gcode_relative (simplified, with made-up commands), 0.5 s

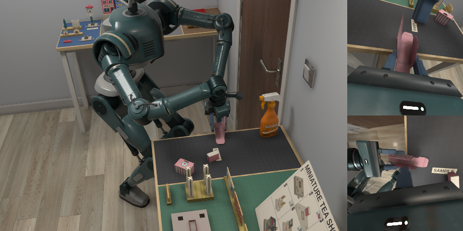R 512 -180 90, -8 28 -96, 69 -68 -26, 0. L 497 -142 10, 41 -77 -49, -88 -47 1, 40. Base. Camera 1005 -1358 1060, -41 69 -59, 88 47 -6

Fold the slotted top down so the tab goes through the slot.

T1 G91 G1 X5.8 Y5.0 Z11.5 A-4.4 B16.0 C-26.7 S0.5
T2 G91 G1 X0.0 Y0.0 Z0.0 A0.0 B0.0 C0.0 S40.2
